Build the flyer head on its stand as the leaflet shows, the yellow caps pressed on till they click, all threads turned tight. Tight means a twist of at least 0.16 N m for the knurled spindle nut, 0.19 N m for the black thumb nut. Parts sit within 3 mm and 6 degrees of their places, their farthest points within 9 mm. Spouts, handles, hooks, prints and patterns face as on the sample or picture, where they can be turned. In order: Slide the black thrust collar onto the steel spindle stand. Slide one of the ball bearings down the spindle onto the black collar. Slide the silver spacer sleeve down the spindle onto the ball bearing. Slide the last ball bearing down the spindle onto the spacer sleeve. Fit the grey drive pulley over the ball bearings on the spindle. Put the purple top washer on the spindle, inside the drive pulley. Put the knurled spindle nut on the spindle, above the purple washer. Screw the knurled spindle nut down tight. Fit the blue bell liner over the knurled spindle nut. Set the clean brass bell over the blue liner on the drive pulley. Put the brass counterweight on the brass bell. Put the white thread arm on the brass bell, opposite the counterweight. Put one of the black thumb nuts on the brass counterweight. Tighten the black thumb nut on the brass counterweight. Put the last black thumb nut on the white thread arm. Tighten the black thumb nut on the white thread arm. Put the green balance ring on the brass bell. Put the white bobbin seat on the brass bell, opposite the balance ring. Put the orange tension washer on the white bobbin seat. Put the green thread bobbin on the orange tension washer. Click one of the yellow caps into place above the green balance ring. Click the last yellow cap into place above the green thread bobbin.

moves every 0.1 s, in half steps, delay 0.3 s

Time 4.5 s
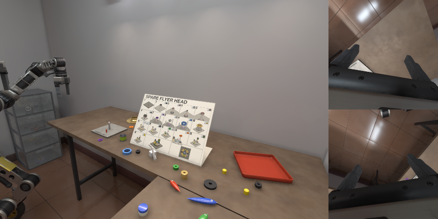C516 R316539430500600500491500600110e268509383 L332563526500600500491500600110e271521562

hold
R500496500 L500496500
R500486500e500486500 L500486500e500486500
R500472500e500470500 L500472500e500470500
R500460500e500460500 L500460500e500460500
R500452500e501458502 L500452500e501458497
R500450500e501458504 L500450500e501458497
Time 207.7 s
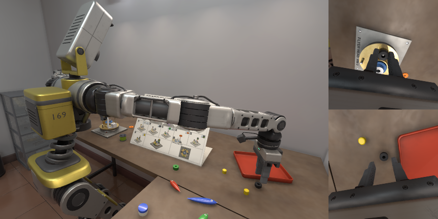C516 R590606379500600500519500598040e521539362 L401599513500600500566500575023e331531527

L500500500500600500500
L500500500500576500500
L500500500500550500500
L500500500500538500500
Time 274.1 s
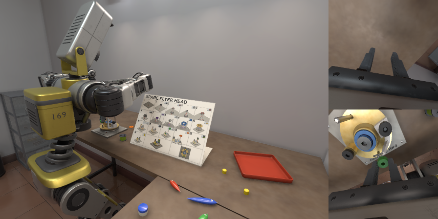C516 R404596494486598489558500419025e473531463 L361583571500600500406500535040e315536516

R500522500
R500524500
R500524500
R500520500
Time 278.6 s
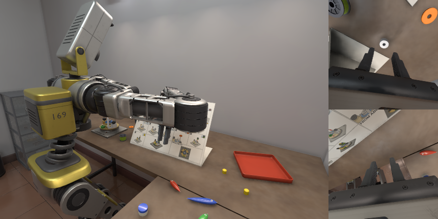C516 R504592417485598489563501422032e515537351 L462604498517599497518500598043e389540532

R592510441499498498500
R591510440e481508481
R591510440e488508489
R592510441e495502497
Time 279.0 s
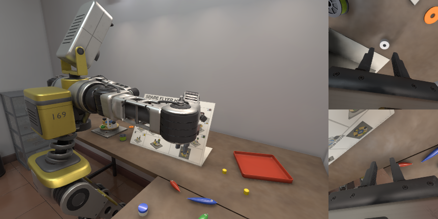C516 R524594404486598489563501422032e508539342 L462605498517598497518500598043e389540532

R590510442e501500504
R590510442499498498500
R593510443
R593510443
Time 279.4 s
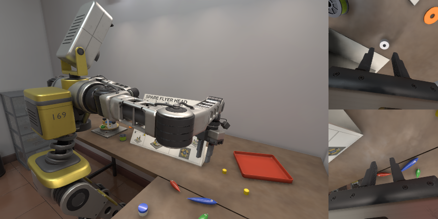C516 R543597390485598489563500422032e506540340 L462605498517598497518500598043e389540532

R591510444499498498500
R584514448
R574520456
R548526473
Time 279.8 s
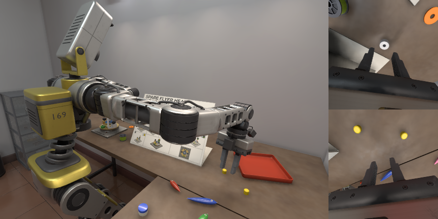C516 R563599377485598488564500423032e510539345 L462605498517598497518500598043e389540532

R521528493
R507518502
hold
R501502504
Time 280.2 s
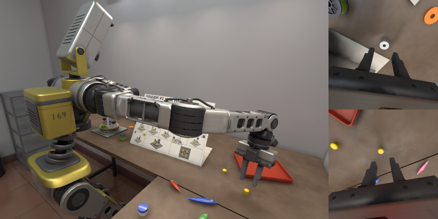C516 R574604370486598488564500423032e515539351 L462605498517598497518500598043e389540532

hold
hold
hold
L500510500
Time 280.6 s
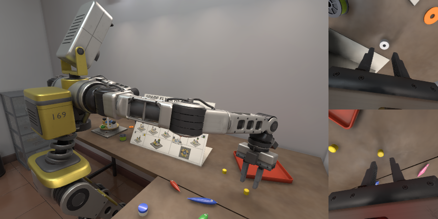C516 R574605370486598488564500423032e515539351 L462605498517598497518500598043e389540532

L500520500
L499532503
L499538503
L500532500
L500520500
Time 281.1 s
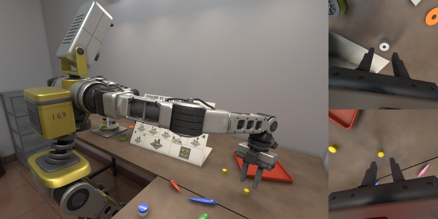C516 R574605370486598488564500423032e515539351 L462608498517598497518500598043e389542532

L500510500
hold
hold
L500498500502500499460
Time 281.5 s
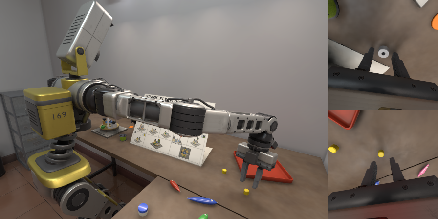C516 R574605370486598488564500423032e515539351 L462614498517598497518500598043e389545532

L500498500502500499460
L500500500500500500468
hold
hold
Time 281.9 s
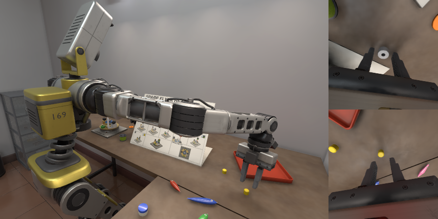C516 R574605370486598488564500423032e515539351 L462614499518598498518499598024e389545532

hold
L500488500
L496474501
L483452506500494500500
L467438513500486500500
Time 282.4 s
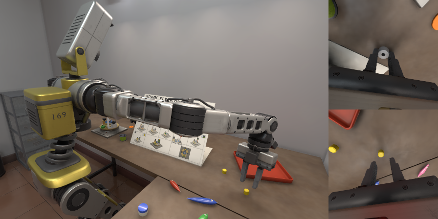C516 R574605370486598488564500423032e515539351 L462614499517598497518500598024e389544532

L446442522500476500500
L430452530499468503500
L424456532498464501500
L422458533500464500500
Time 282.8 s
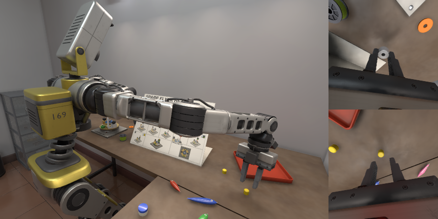C516 R574605370486598488564500423032e515539351 L455602501518598499507499600024e381538534

L422458531501466502500
L424458530501466502500
L426462531501468502500e418480490
L434466529500470500500e427484484
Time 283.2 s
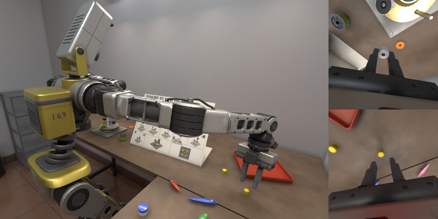C516 R574605370486598488564500423032e515539352 L438592508518598504481500598024e362534536

L451474519500478500500e445490487
L470484512500488500500
R500500500 L487492506499494503500
L496498501
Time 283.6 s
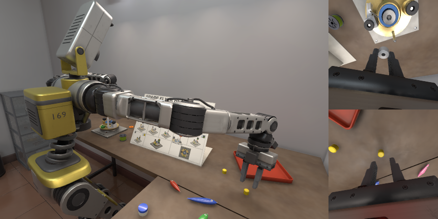C516 R574605370486598488564500423032e515539352 L424585514516598508460500592024e346530533

L500500500500500500500
hold
L500502500
L495506504
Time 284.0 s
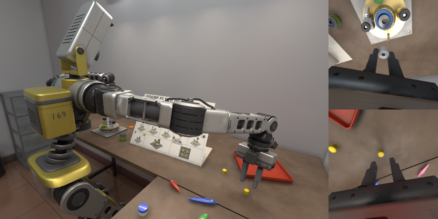C516 R574605370486598488564500423032e515539351 L422584515515599508457500590024e345530533

L489514506
L485522507
L485528507
L491526503
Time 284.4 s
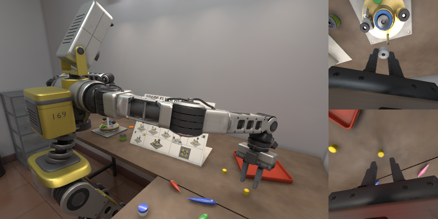C516 R574605370486598488564500423032e515539351 L421585515516598507458500591024e343531532

L496520501
L500522500
L500526500
L500532500
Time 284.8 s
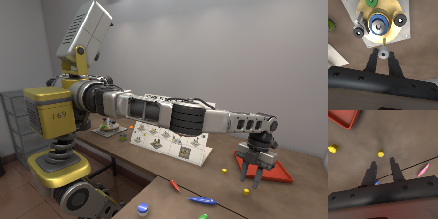C516 R574605370486598488564500423032e515539351 L419591516516598507458500591024e340534531

L500538500
L500540500
L500538500
L500532500
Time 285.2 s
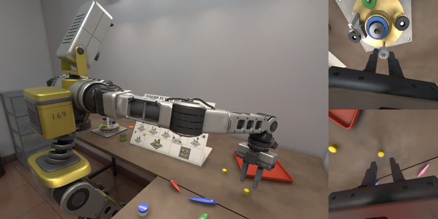C516 R574605370486598488564500423032e515539351 L419598516516599507458500591024e341536532

L500522500
L500512500
hold
hold
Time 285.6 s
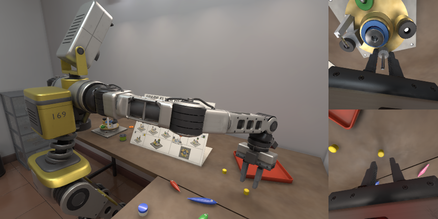C516 R574605370486598488564500423032e515539351 L419605516516598508457500590024e341539532

L500500500
R500500500
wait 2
L500500500500500500510
L500500500500500500508
hold
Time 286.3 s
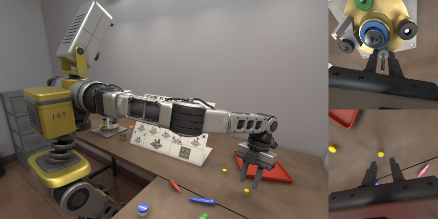C516 R574605370486598488564500423032e515539351 L419605516516598508457500591024e341539532

L500494500
L500482500
L500460500
L502438499
